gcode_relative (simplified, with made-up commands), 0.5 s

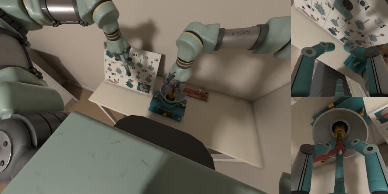R 436 0 240, 5 -3 -100, 85 52 3, 21, tips 0 -17 145, 16 10 145, -17 10 146. L 471 304 300, 31 6 -95, 90 -35 28, 78, tips 0 19 146, 17 -10 147, -90 -52 134. Base. Camera 91 28 637, 49 20 -85, 37 -93 0

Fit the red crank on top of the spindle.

T1 G91 G1 X-0.1 Y-0.2 Z-2.1 A0.0 B0.0 C0.0 S6.6
T1 M100 (thumb) 1.0 -19.9 13.0
T1 M100 (index) 24.3 12.8 22.0
T1 M100 (middle) -25.7 13.3 25.9
T2 G91 G1 X0.0 Y0.0 Z0.0 A0.0 B0.0 C0.0 S78.5
